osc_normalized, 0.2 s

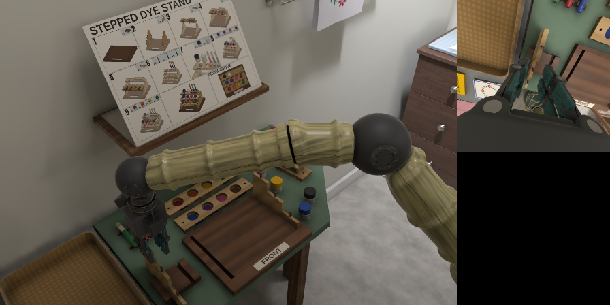R 829 74 161, 0 0 -100, -33 -94 0, 29. Base. Camera 315 522 976, 42 -65 -63, -86 -51 -4

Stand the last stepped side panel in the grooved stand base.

[0.001, 0.000, -0.092, 0.000, 0.000, 0.000, 0.49, 0.000, 0.000, 0.000]
